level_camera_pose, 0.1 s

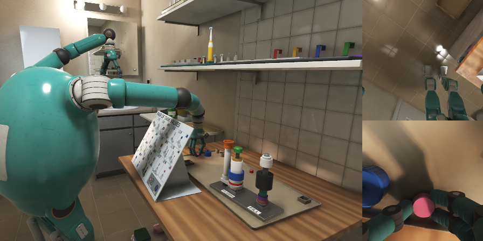R 96 440 1213, 1 100 -1, -77 0 -64, 18, tips 0 -19 146, 12 16 147, -12 17 146. L -426 22 1425, 0 100 0, 86 0 -51, 126, tips 0 75 145, 12 -74 147, -12 -74 147. Base. Camera 463, 0 21 98, 100 -1 0
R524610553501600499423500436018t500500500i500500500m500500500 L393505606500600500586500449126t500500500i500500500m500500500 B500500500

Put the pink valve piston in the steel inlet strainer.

R525605550501600499423500436003t500507498i500495498m500496499
